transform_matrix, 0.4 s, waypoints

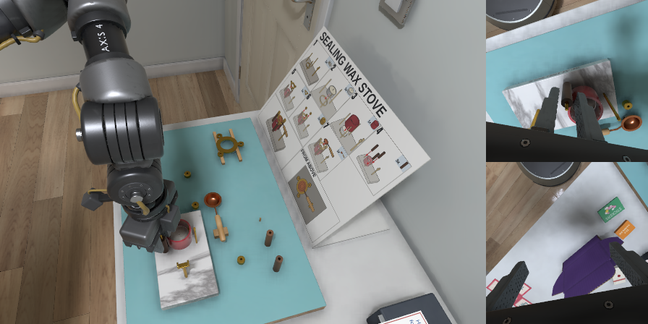R 451 -125 362, 0 0 -100, 36 93 0, 110. L 407 296 92, 2 -1 -100, 34 94 0, 22. Base. Camera 512 15 663, 9 62 -78, 100 -9 4
right matrix: -0.932 0.363 0.004 0.451 0.363 0.932 -0.003 -0.125 -0.005 -0.001 -1.000 0.362; gripper: 0.110
left matrix: -0.942 0.337 0.016 0.407 0.336 0.942 -0.006 0.296 -0.017 -0.001 -1.000 0.092; gripper: 0.022
base: 0.000 0.000 0.000

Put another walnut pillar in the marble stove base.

right matrix: -0.932 0.363 0.004 0.451 0.363 0.932 -0.003 -0.125 -0.005 -0.002 -1.000 0.362
left matrix: -0.942 0.337 0.016 0.412 0.337 0.942 -0.006 0.296 -0.017 -0.001 -1.000 0.112
